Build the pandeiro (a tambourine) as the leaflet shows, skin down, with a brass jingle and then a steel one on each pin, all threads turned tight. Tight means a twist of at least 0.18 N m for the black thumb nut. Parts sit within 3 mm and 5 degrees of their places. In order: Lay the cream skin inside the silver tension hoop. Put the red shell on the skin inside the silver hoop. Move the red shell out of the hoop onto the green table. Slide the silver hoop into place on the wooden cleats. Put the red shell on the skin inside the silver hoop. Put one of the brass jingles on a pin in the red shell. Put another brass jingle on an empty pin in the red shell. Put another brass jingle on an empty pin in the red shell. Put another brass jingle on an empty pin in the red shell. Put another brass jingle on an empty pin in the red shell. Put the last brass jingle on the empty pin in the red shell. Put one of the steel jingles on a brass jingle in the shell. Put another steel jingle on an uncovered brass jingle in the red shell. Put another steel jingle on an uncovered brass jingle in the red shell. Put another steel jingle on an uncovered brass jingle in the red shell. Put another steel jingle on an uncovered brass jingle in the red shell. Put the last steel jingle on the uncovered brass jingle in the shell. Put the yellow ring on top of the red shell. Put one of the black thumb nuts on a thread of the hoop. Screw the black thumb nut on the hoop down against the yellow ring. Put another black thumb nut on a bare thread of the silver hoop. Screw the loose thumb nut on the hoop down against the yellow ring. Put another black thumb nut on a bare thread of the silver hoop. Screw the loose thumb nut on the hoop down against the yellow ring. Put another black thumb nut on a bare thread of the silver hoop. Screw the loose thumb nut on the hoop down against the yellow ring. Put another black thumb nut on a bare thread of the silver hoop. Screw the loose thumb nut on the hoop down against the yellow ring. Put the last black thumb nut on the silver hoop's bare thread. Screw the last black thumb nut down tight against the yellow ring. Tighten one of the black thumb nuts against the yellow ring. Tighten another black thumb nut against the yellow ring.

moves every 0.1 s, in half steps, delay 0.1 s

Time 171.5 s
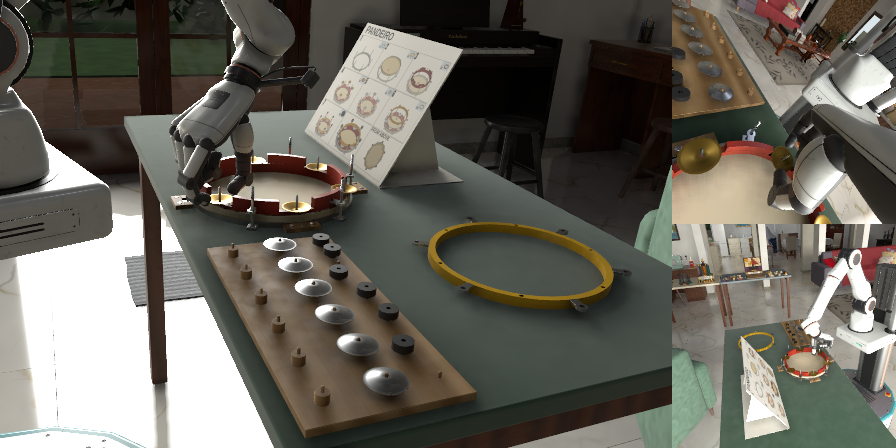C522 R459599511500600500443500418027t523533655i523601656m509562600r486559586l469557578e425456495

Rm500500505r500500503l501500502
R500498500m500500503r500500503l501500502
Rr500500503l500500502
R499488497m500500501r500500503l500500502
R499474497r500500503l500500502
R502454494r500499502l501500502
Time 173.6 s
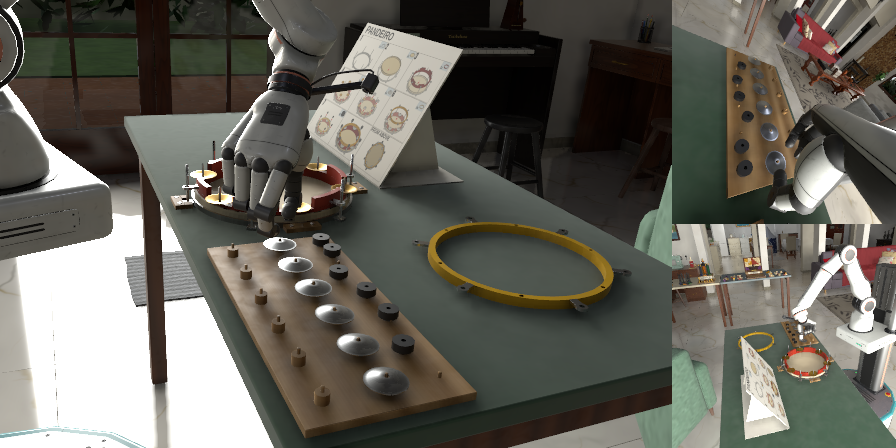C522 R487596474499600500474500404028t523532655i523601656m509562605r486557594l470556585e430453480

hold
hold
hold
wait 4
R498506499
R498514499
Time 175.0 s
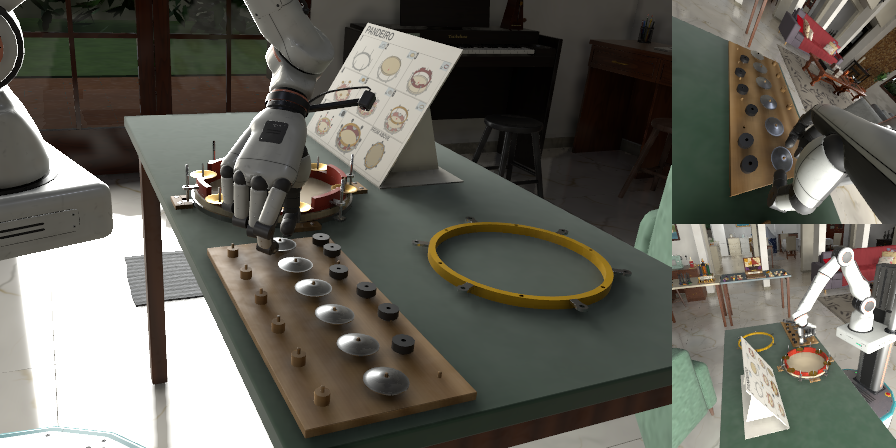C522 R487601474499600500475499403028t523532655i523601656m509562605r486557594l470556585e433456482

R498500499
hold
hold
Rt501505500i500498500
Rt501507500i500496500
Ri501496501
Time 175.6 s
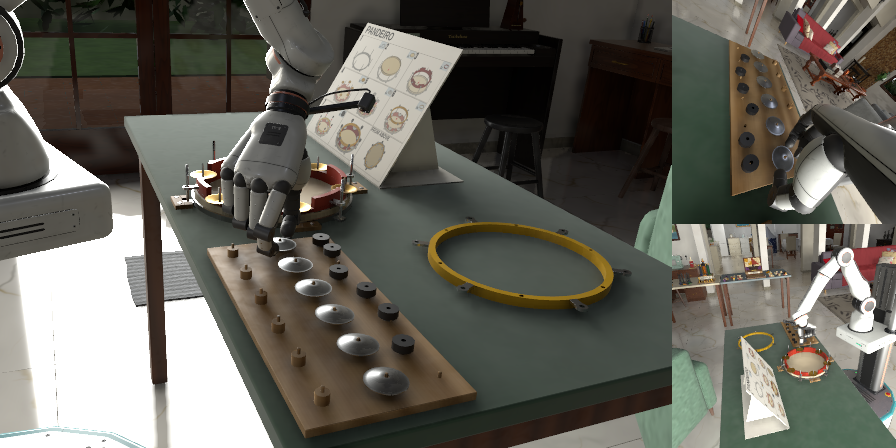C522 R487602474499600500475500403023t524536655i524599656m509562605r486557594l470556585e433456482

Rt500504500i500496501
Rt500499499i500499499r500500499l500500499
Rt500500499i500498498m500500496r500500496l500500497
Rl501500496
Rt500502500i500497500m500500495r500500496l501501496
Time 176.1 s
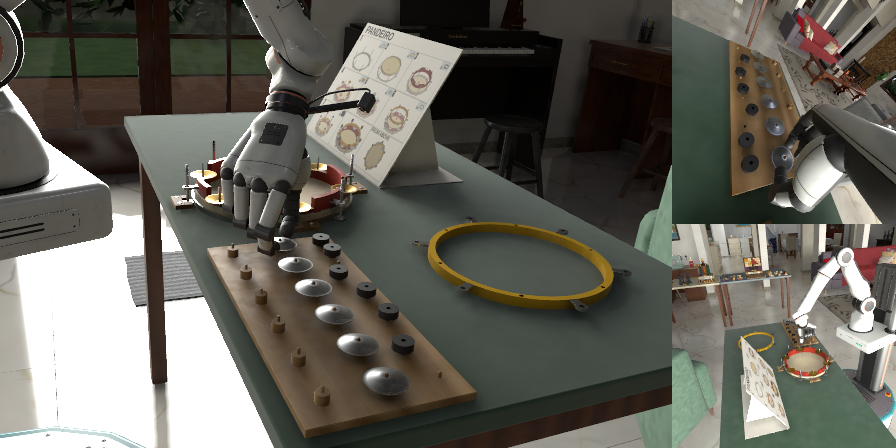C522 R487602474499600500475500403021t524537654i524597655m509562602r486557591l470556582e433455482

Rm500500495r500500496l501501496
Rr500500496
Rm500500496r500501496l500501497
Rm500501496
R500498500r500501498l500501498
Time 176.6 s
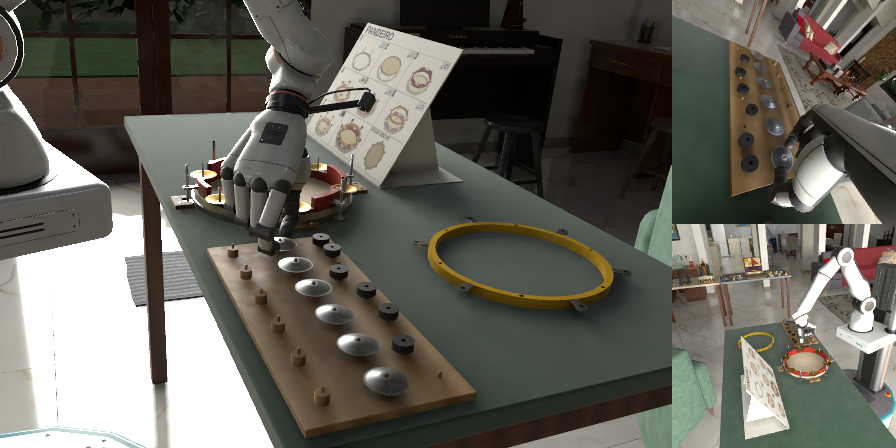C522 R487601474499600500475500403021t524538654i524597656m509562596r486558585l470557577e433455481

R500492500r499502498
R498480499t500503499
R498464499
R499446504500498500500
R500432513500492500500
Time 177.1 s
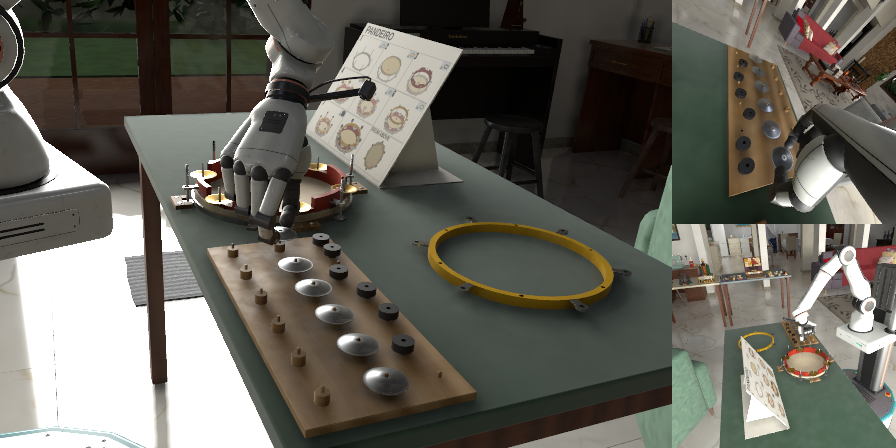C522 R487594475500600500475500403020t524538654i524597657m509563594r485559584l469558576e428452479

R503430537500478500500
R508436563498462499500
R510458583498452499500
R509486591500448500500
R510508589500452500500
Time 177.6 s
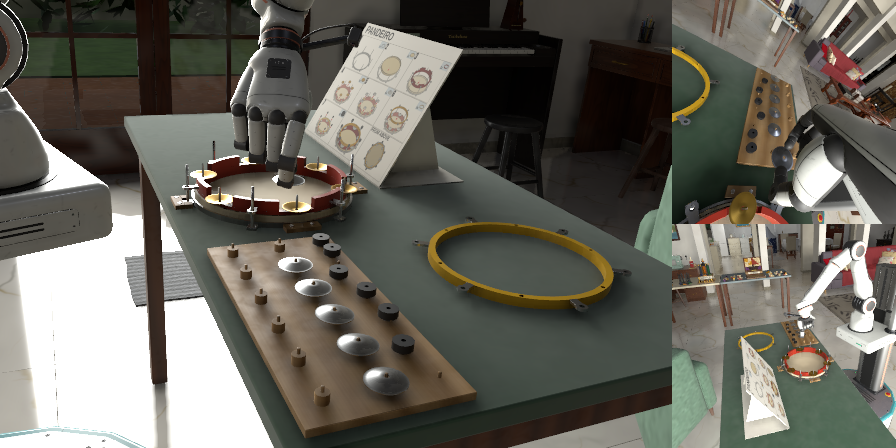C522 R489581492500600499510499401020t524538654i524597657m509563594r485559584l469558576e417448480

R509522580500462500500
R506536561502474501500
R505544539504486501500
R502540520
R500530506
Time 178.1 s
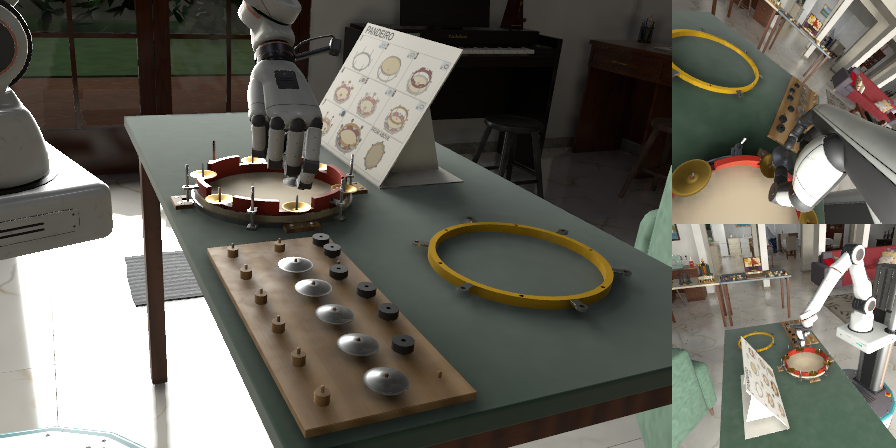C522 R491590506499600499530499405020t524538654i524597657m509563594r485559584l469558576e421452489

R499516502t501502500i501497499
R498504499
hold
hold
R501500498
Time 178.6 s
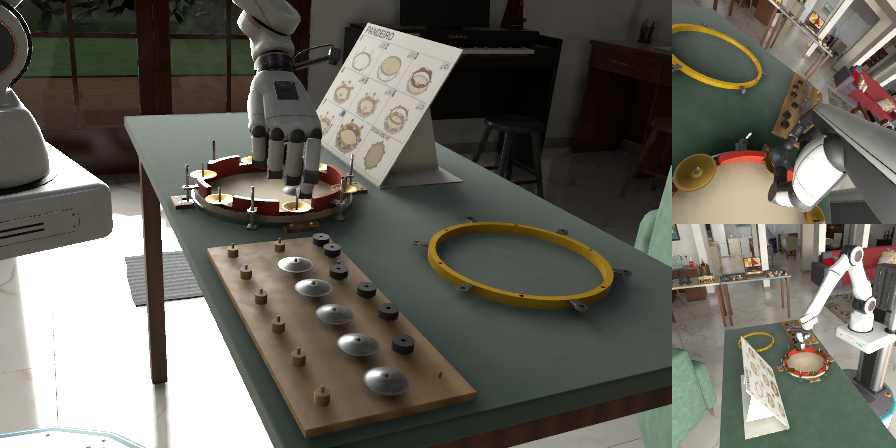C522 R491592507499600500531500405021t524538655i524596656m509563594r485559584l469558576e422453490

R501504498
R501508498
R501510496
R501510496
R499508497
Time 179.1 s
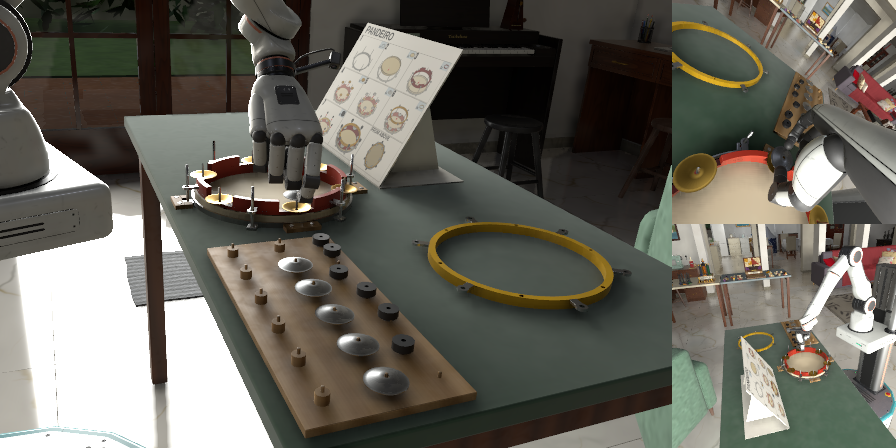C522 R491595506499600500531500405021t524538655i524596656m509563594r485559584l469558576e424454491

R498506499
R500508500
R501508498
R499508497
R498508499
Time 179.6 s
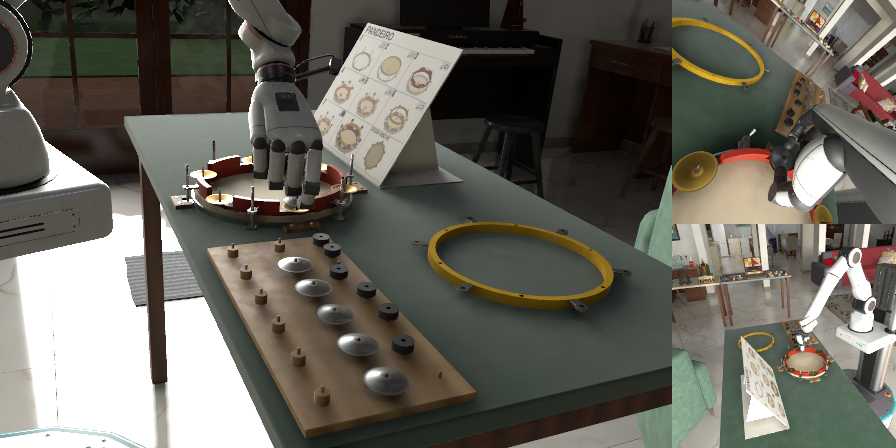C522 R491597506499600500531500405021t524538655i524596656m509563594r485559584l469558576e425455492

R498508499
R501506498
hold
hold
R498498499
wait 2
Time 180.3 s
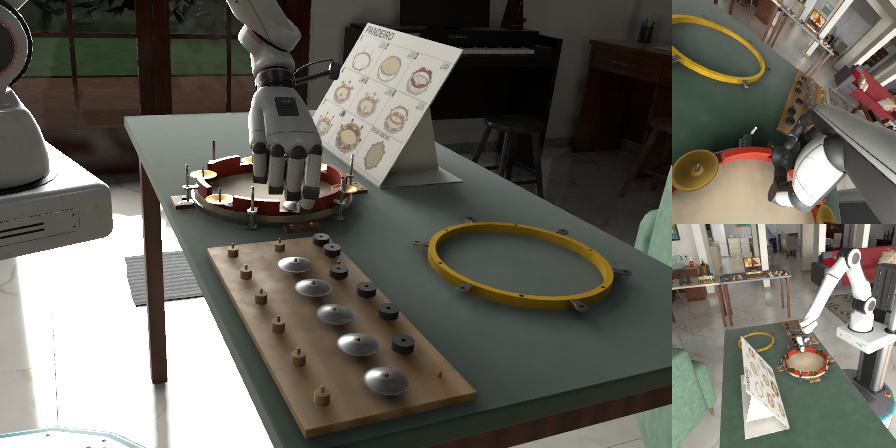C522 R491598506499600500531500405021t524538655i524596656m509563594r485559584l469558576e425455492

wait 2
Ri500498499
Rt500501500i500499500
Rt500499500i500501500
hold
Rt500498500i500502500
Rt500497500i500503500
Rt499496500i499504500m500500501r500500501
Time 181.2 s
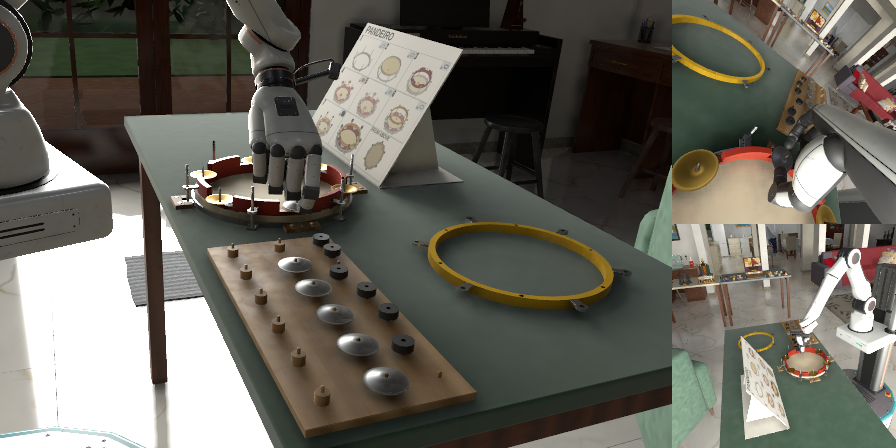C522 R491598506499600500531500405023t524536655i524598656m509563594r485559584l469558576e425455492

Rl500500501
Rm500499506r500498504l500499502
Rt500499500m500499507r500497505
Rm500499508r500497505l500500502
Rm500500505r500499504l501500502
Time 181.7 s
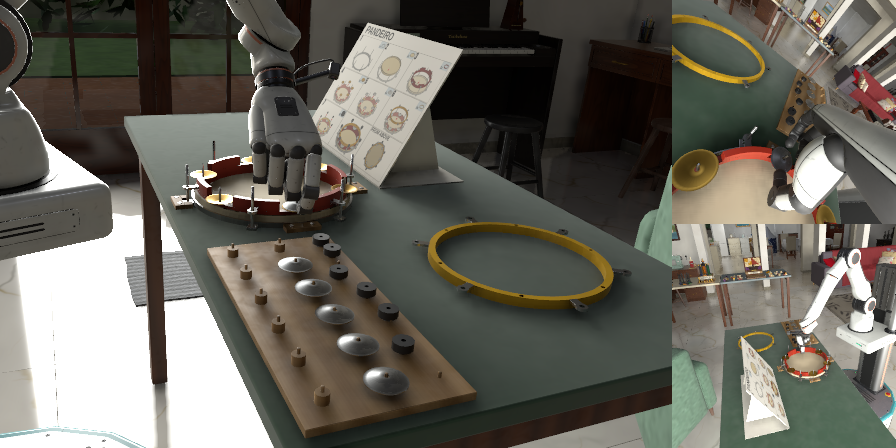C522 R491598506499600500531500405028t523532655i523601656m509562600r486557588l469557578e425455492

R501496498m500500504r500500503l501500502
R501484498l500500502
R499470497r500501502l500500502
R499452491500502500500r500501502l500500502
R500434481498504499500l501500502
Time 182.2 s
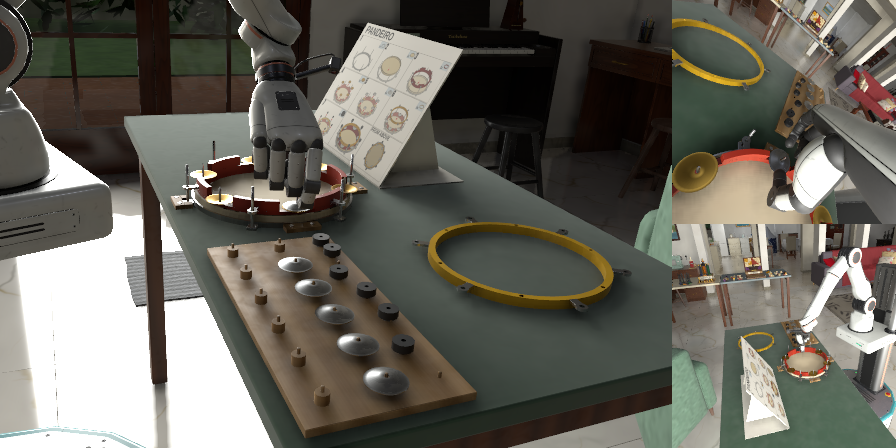C522 R491594506499600500530500405028t524532655i523601656m509562605r486557593l469557581e422453489

R502434453498514499500l501500502
R504448420500526500500l501499502
R505470397500536500500
R505486384500542500500
R505500384498542499500l500499501
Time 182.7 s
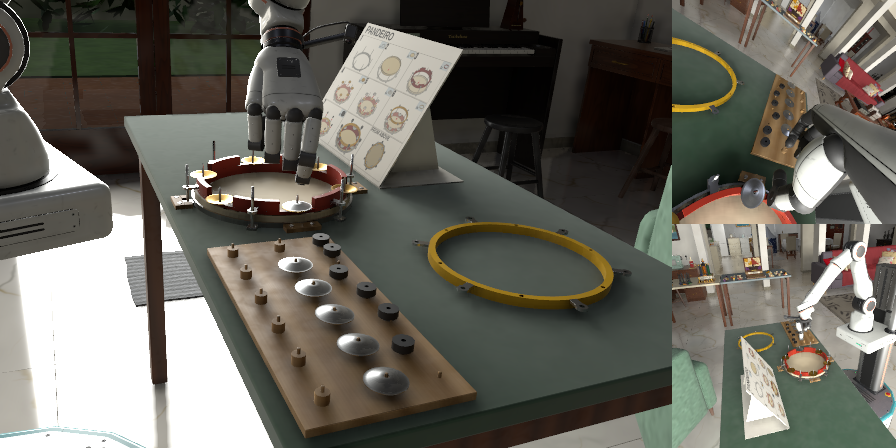C522 R492580487500600500509500400028t524532655i523601656m509562605r486557594l470556584e418448478

R507506385498542499500
R506520399496536501500
R505540418496528501500
R501554444496516499500
R499556470498506499500
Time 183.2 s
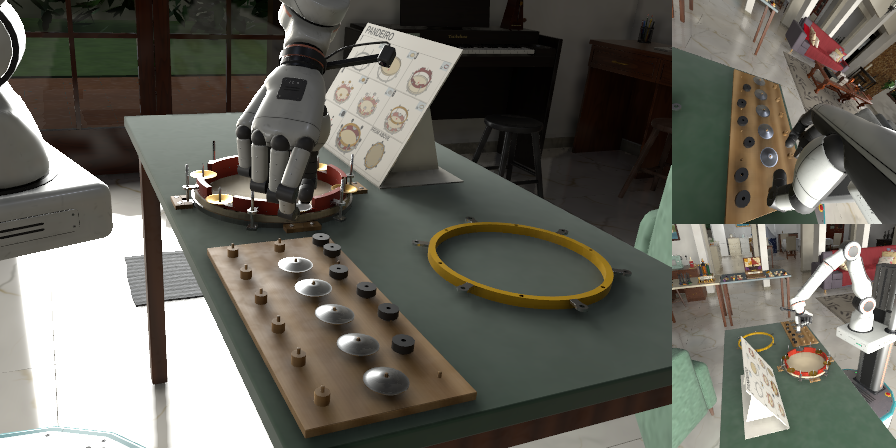C522 R494587461499600500477500403028t524532655i523601656m509562605r486557594l469555585e426450473

R500548487
R499538496
R498520499
R498506499
hold
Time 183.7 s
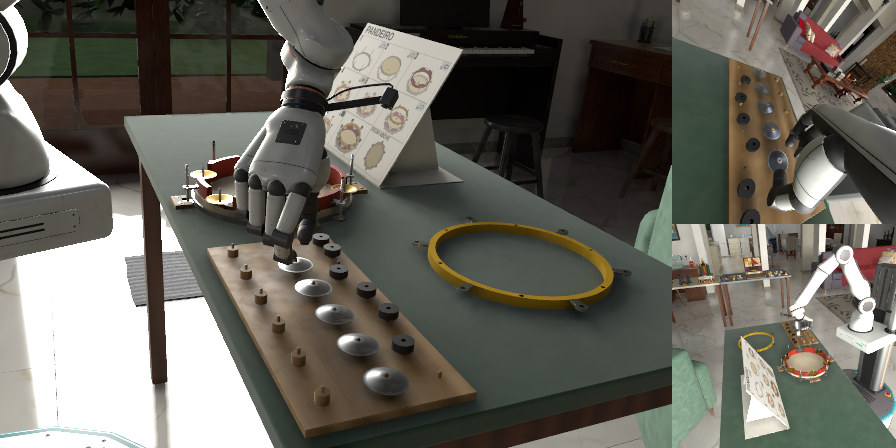C522 R494597458499600500476500403028t524532655i523601656m509562605r486557594l469555585e432454474

hold
R498506499
R498514499
R498518499
R498518499
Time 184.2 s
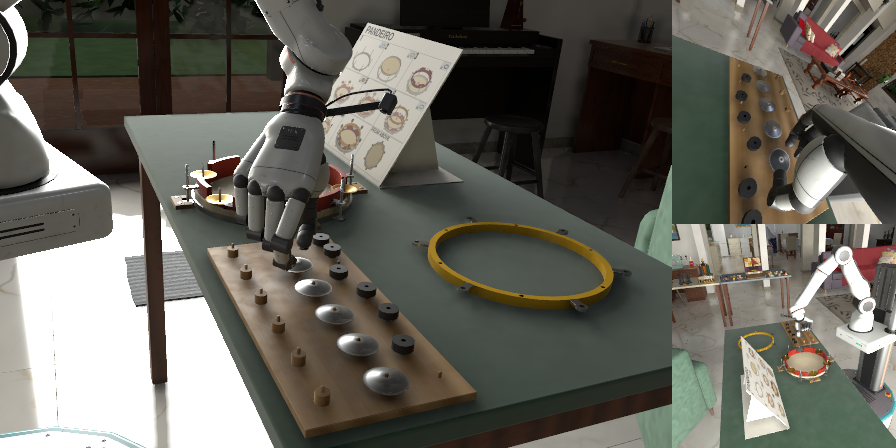C522 R493599458500600500476499403028t524532655i523601656m509562605r486557594l469555585e434455474

R498514499
R498508499
R498502499
hold
hold
hold
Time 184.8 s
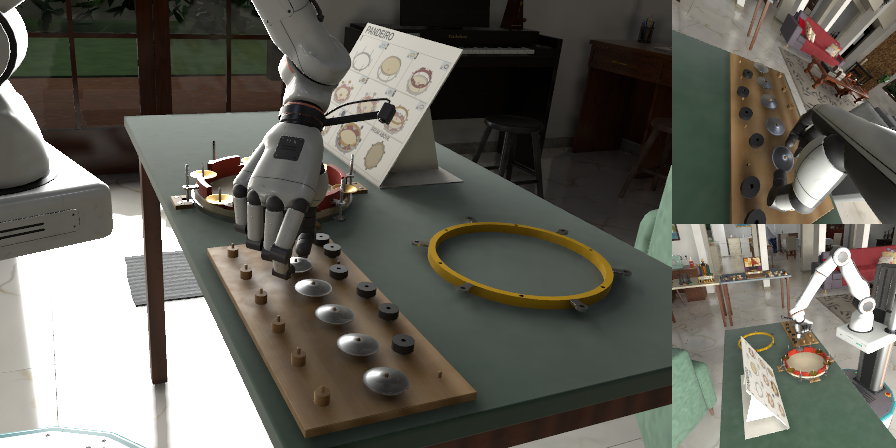C522 R493602458500600500476500403028t524532655i523601656m509562605r486557594l469555585e436456475

Rt501507500i501495500
hold
Ri500495500
Rt500499499i500499499
Rt499501499i500497499m500500497r500500497l501500498
Rm500499495r500500496l501501496
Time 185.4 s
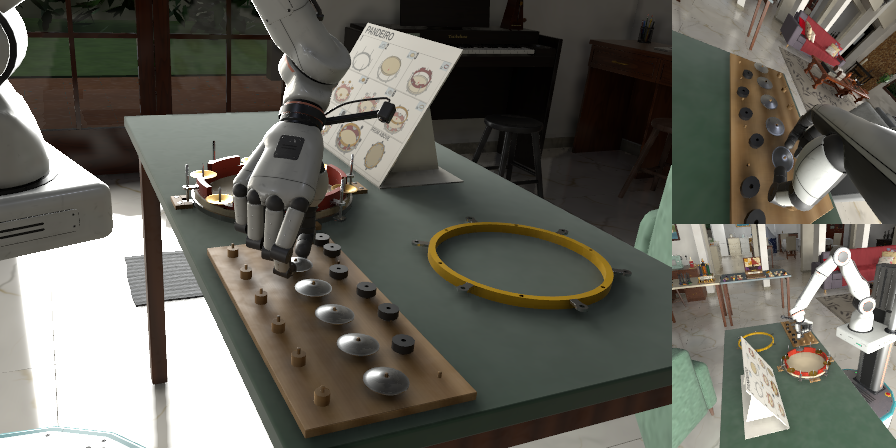C522 R493602458500600500476500403021t524537654i524597656m509562605r486557593l469555584e436456475

Rr500500496
Rt500502500m500500495r500500496l501501496
Rm500500495r500500496l500501497
Rt501503499r500501496l500501497
Ri501497499m500501497r500501497l500501497
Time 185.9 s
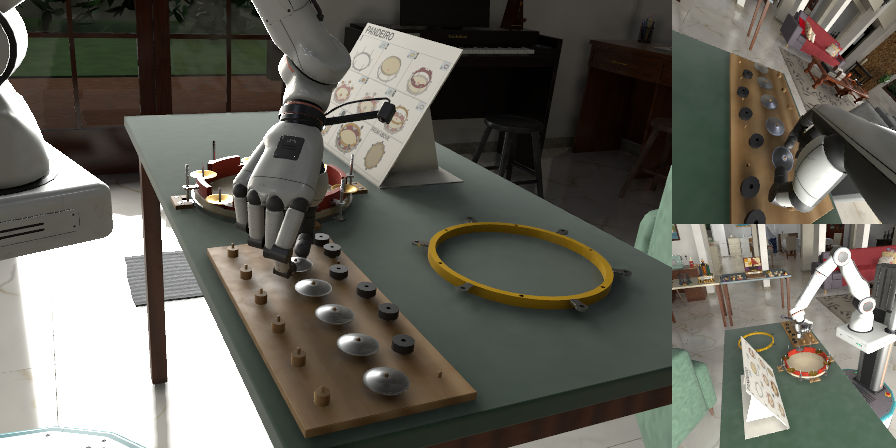C522 R493602458500600500476500403020t524537655i524596656m509561597r486557587l470557578e436455475

hold
R500496500m500501498r500502498
R500484500
R500468500
R499448504498498499500
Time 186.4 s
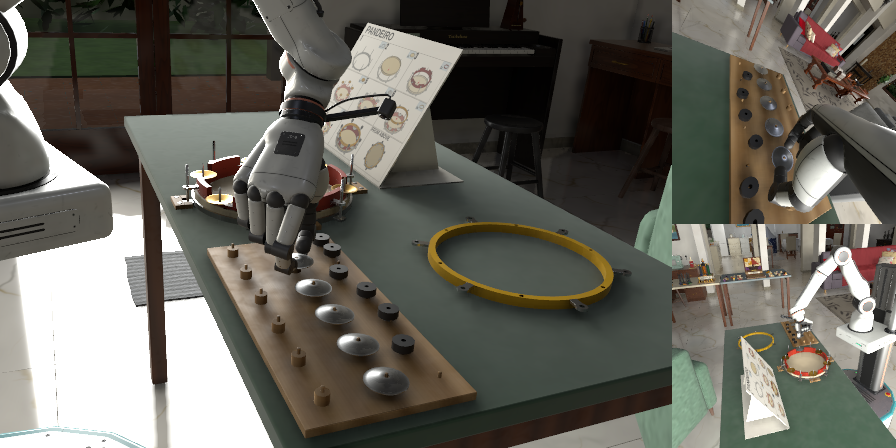C522 R493598458500600500476500403020t524538654i524596656m509562594r486559584l469558576e433454474

R501428511498494499500
R506422533500480500500
R515434567500460500500
R519458588500448500500
R520482592500444500500
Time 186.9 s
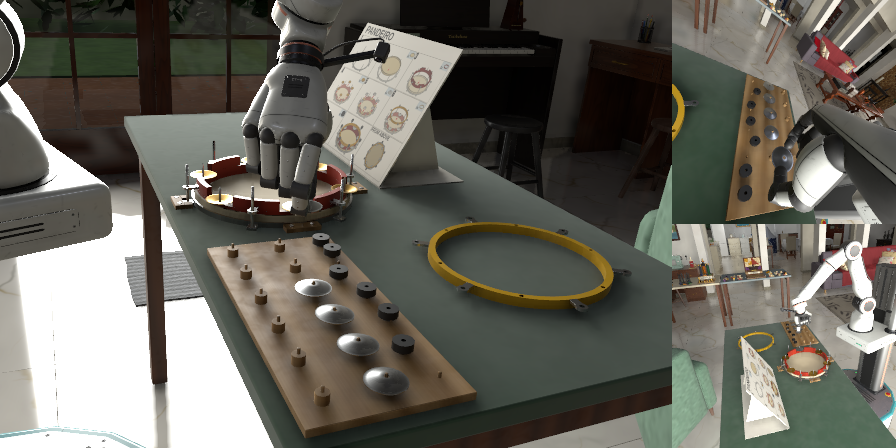C522 R497581471500600499503499400020t524538654i524596656m509562594r486559584l469558576e419448474

R518496585500444500500
R519500581502444501500
R519500579502442501500
R516500576503442499500
R516500578504442499500
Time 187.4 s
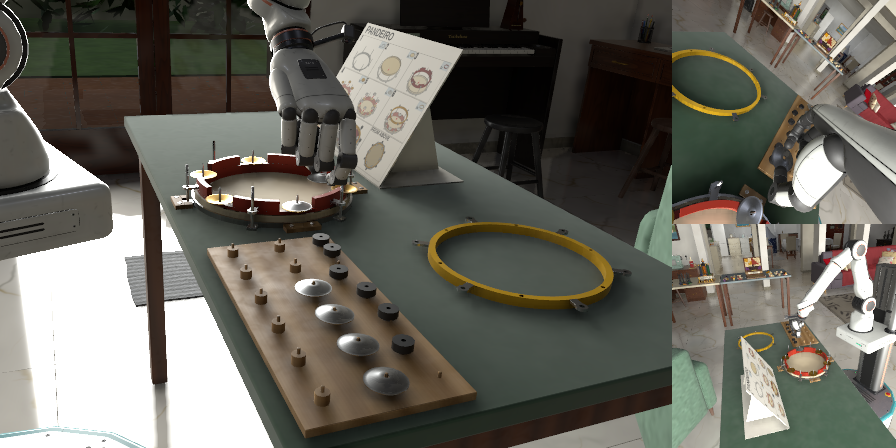C522 R502580494500600498554498416020t524538654i524596656m509562594r486559584l469558576e415447478

R516500578503444499500
R519500581503442499500
R519500586503442499500
R521502588504446499500
R521510594504448499500
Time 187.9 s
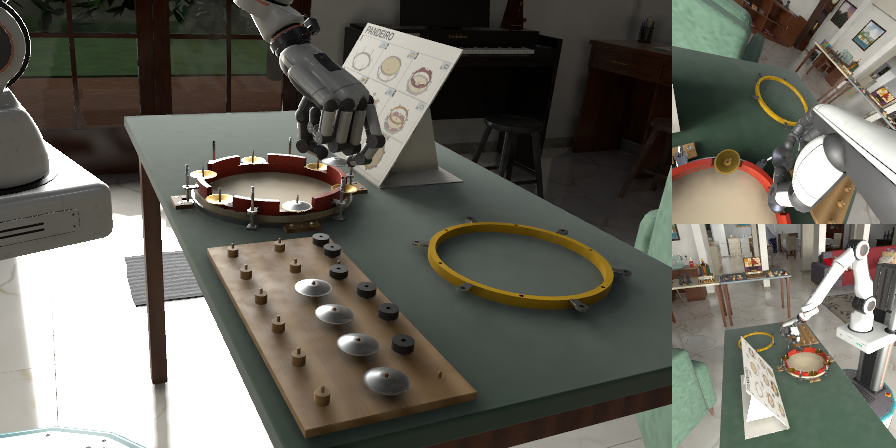C522 R507581517500600499590499455020t524538654i524596656m509562594r486559584l469558576e414448480

R518524583503458499500
R514540563503474499500
R510546536504488499500
R503542518
R500526506
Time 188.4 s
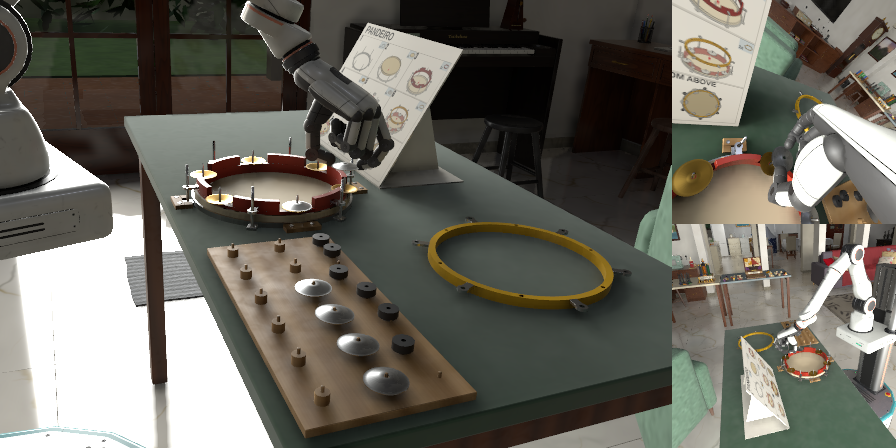C522 R511591531500600499597500476020t524538654i524596656m509562594r486559584l469558576e422452488

R498512499
hold
R499498497500500500500
hold
hold
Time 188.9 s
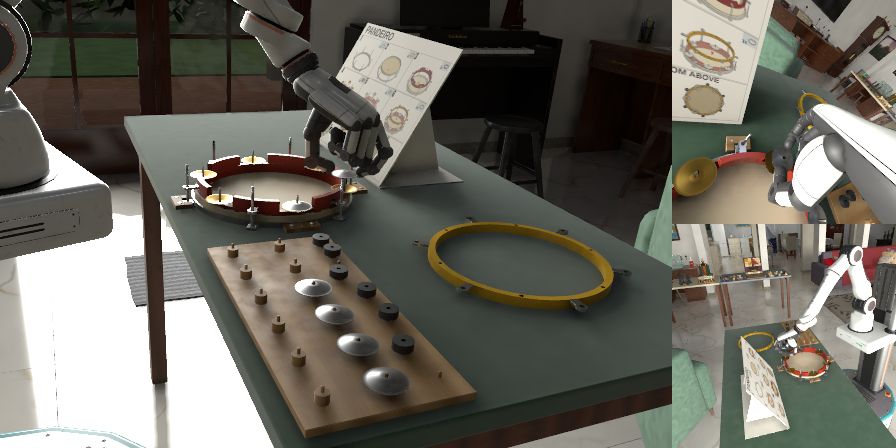C522 R511592532500600500597500476020t524538654i524596656m509562594r486559584l469558576e423453489

R501502498
R501506498
R501508498
R500510500
R500510500
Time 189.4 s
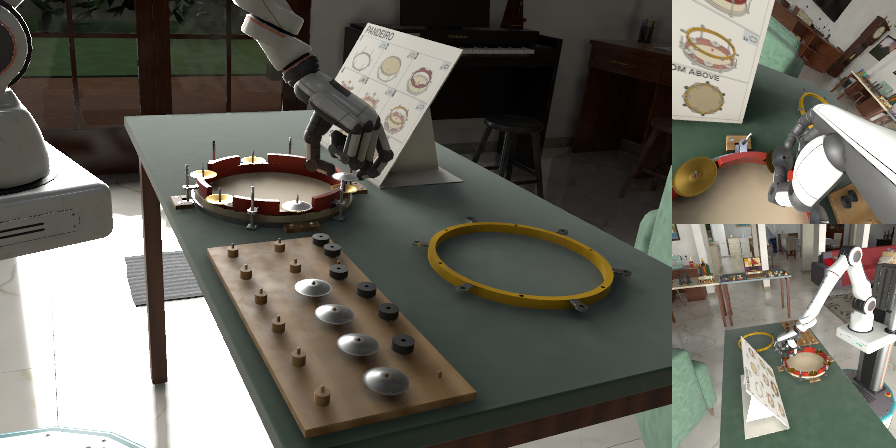C522 R511594532500600500597500476020t524538654i524596656m509562594r486559584l469558576e424454490

R500508500
R501506498
R499506497
R499508497
R499508497
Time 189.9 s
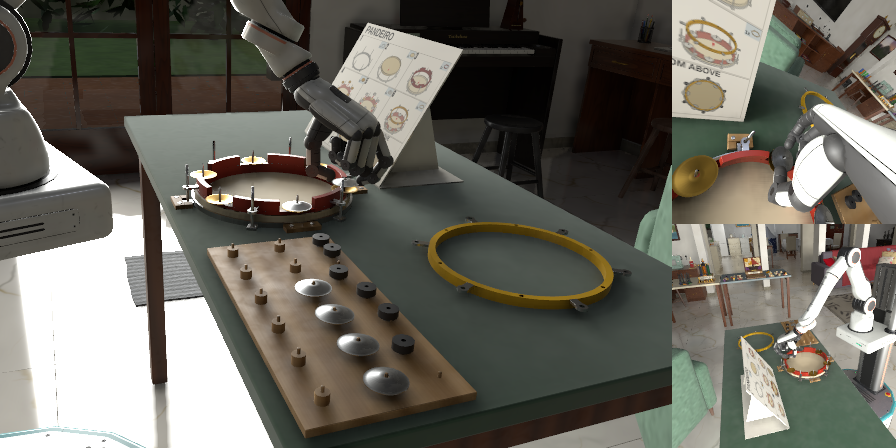C522 R511597532500600500597500476020t524537654i524596656m509562594r486559584l469558576e425455491

R499508497
R498508499
hold
hold
hold
hold
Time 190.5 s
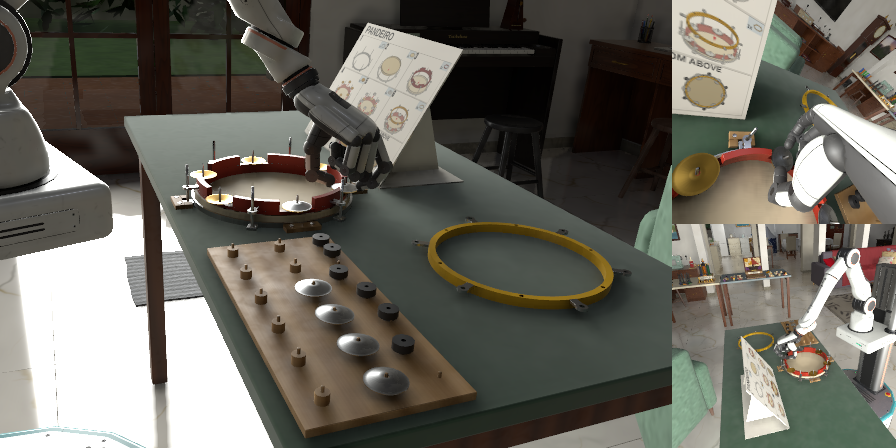C522 R511599532500600500597500476021t524537654i524596656m509562594r486559584l469558576e426455492

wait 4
Rt501502500i500498500
Rt500501500i500499500
Rt500499500i500501500
Rt500498500i500502500
Rt500497500i500503500
Rt500497500i500503500
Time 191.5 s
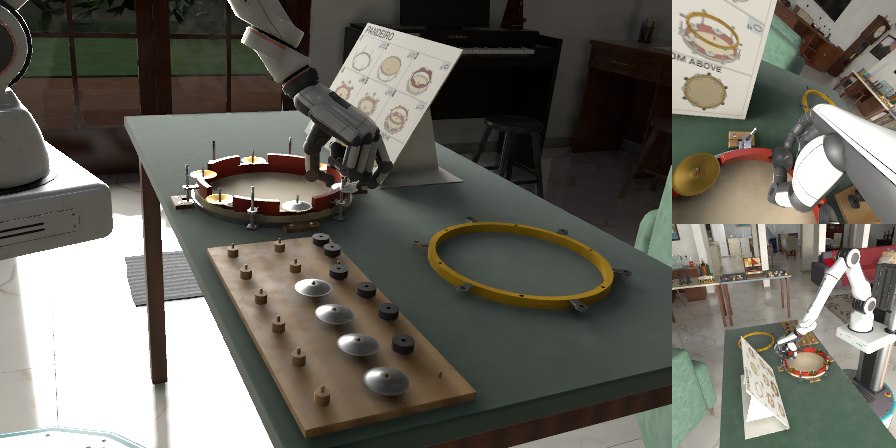C522 R511599532500600500597500476022t524536655i524598656m509562594r486559584l469558576e426455492

Rt500497500
Rt499497500i499501500m500499504r500499503l500499502
Ri499501500m500499508r500497505l501497504
Rm500500508r500497505l501498504
Rm500500506r500498504l501498504
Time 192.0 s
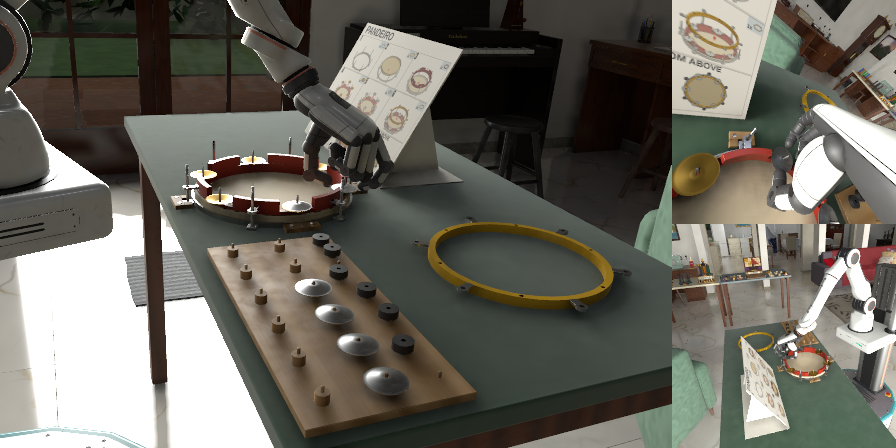C522 R511599532500600500597500476027t524532655i523600656m509561600r486557588l470556579e426455492

Rm500500504r500500503
Rr500500503l500500503
R499496497
R499490497r500501502l500501502
R499476497
